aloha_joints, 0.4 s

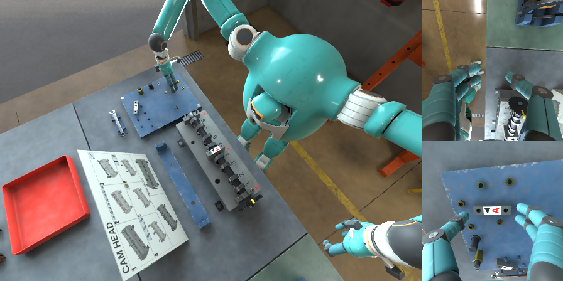R joints 82 126 -96 124 100 -62 -61, 248 -508 43, 0 1 -100, 30 96 1, 84, tips 0 -51 145, 12 50 147, -12 49 147. L joints 132 99 -107 109 -67 94 17, 384 391 227, -1 1 -100, 97 -26 -1, 42, tips 0 31 145, 12 -29 146, -12 -29 147. Torso joints 471. Base. Camera 597 123 822, -29 -29 -91, -68 73 -1
[2.309, 1.735, -1.871, 1.898, -1.173, 1.641, 0.298, 0.34, 0.000, 0.031, 0.145, 0.012, -0.029, 0.146, -0.012, -0.029, 0.147, 1.430, 2.205, -1.674, 2.163, 1.748, -1.088, -1.072, 0.66, 0.000, -0.051, 0.145, 0.012, 0.050, 0.147, -0.012, 0.049, 0.147, 0.471, 0.000, 0.000, 0.000]

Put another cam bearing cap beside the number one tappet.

[2.309, 1.735, -1.871, 1.898, -1.173, 1.641, 0.298, 0.34, 0.000, 0.030, 0.146, 0.012, -0.029, 0.146, -0.012, -0.029, 0.146, 1.397, 2.170, -1.711, 2.155, 1.712, -1.019, -1.053, 0.67, 0.000, -0.052, 0.145, 0.012, 0.050, 0.147, -0.012, 0.050, 0.147, 0.471, 0.000, 0.000, 0.000]
